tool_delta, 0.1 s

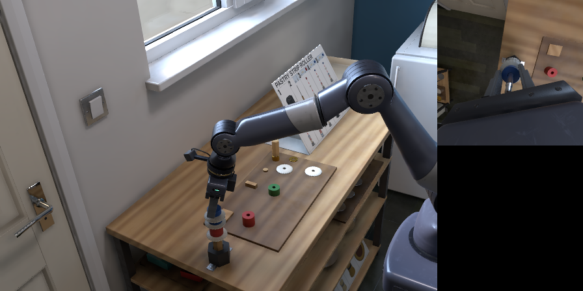R -87 796 972, -24 97 3, 11 -1 99, 37. Base. Camera 984, -5 53 85, 100 9 0

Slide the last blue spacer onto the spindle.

R499500506500500500514 B500500500
